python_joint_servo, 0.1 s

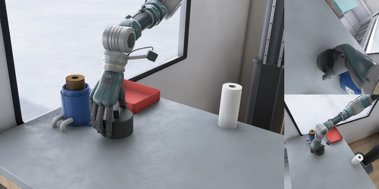R joints 28 27 -30 65 36 -59 1, 586 -226 866, -23 -4 -97, 95 20 -23, 92, tips 15 -8 124, 21 100 126, 3 97 126, -12 91 122, -27 91 108. Torso joints 904. Base. Camera 1200 313 1298, -74 -54 -40, -60 80 2
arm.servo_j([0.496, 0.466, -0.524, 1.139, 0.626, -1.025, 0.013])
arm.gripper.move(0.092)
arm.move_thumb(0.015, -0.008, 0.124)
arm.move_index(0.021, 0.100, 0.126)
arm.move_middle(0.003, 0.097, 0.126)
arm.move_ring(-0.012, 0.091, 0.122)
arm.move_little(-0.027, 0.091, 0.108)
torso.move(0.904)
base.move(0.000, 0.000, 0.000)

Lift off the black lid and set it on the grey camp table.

arm.servo_j([0.495, 0.453, -0.527, 1.099, 0.625, -0.992, -0.004])
arm.gripper.move(0.077)
arm.move_thumb(0.016, 0.028, 0.127)
arm.move_index(0.021, 0.079, 0.128)
arm.move_middle(0.004, 0.078, 0.124)
arm.move_little(-0.028, 0.094, 0.107)
